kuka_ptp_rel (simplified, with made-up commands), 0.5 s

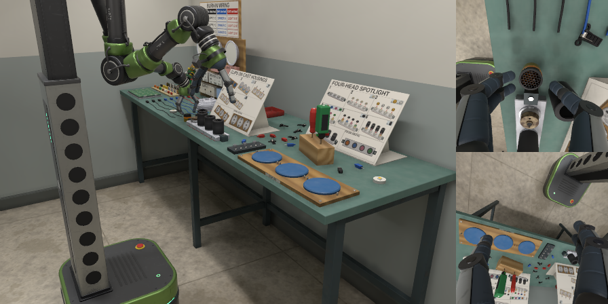R joints 55 -10 135 0 -90 -170, 279 -478 1129, 4 13 -99, -46 88 10, 126, tips 0 -75 146, 12 74 147, -12 74 147. L joints 21 11 64 22 -40 144, 554 374 859, -1 1 -100, 100 -4 -1, 55, tips 0 37 145, 12 -35 147, -12 -34 147. Torso joints 826. Base. Camera -284 -1582 1380, 46 82 -34, 87 -49 -2

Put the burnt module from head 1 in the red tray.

R: PTP_REL {A1 -0.12, A2 0.03, A3 -0.03, A4 -0.09, A5 -0.01, A6 0.08}
L: PTP_REL {A1 -10.96, A2 -4.73, A3 9.02, A4 -8.38, A5 -1.12, A6 14.22}
L: GRIP(54.1)
